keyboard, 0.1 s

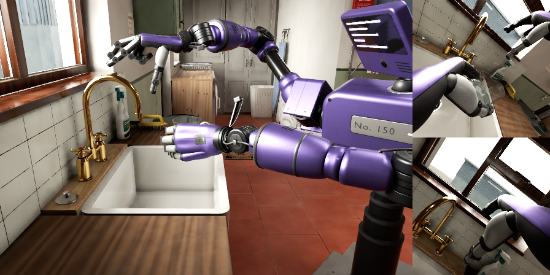R -299 136 1258, -57 81 -11, -80 -58 -14, 168, tips 27 -18 216, 41 179 220, 11 183 219, -17 70 115, -38 68 104. L -76 363 1184, -16 29 94, 99 0 17, 105, tips 27 -17 218, 36 -148 219, 7 -147 219, -22 -143 212, -48 -155 191. Camera 1383, 0 31 95, 100 0 0

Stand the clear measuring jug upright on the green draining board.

L> x15
